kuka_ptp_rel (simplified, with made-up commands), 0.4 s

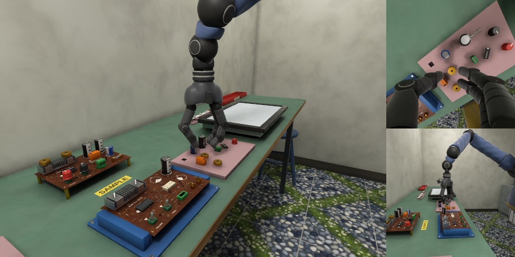R joints 127 14 -128 112 -53 24 -59, 691 -6 68, 1 -1 -100, -47 -88 1, 31, tips 0 -27 176, 15 26 178, -15 26 178. Torso joints 524. Camera 279 473 311, 66 -69 -31, -73 -69 -1

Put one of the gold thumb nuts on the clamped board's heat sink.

PTP_REL {A1 -0.64, A2 -0.03, A3 -0.18, A4 0.07, A5 0.17, A6 -0.71, A7 0.05}
GRIP(30.6)
